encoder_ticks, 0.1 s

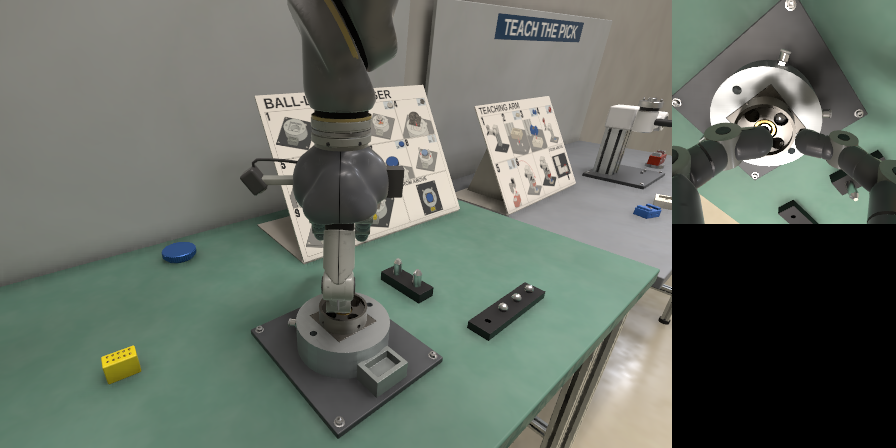R joints -27 39 -18 108 8 42 11, 571 115 77, 0 0 -100, 91 -42 0, 17, tips 0 -21 158, 30 125 157, 0 19 161, -30 124 157. Torso joints 783. Base. Camera 232 264 337, 83 -35 -43, -39 -92 1
1736,2486,1840,3276,2142,2528,2174,17,0,-21,158,30,125,157,0,19,161,-30,124,157,783,0,0,2048

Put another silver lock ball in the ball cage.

1776,2462,1839,3307,2138,2519,2135,17,0,-21,157,30,125,157,0,19,161,-30,124,158,783,0,0,2048
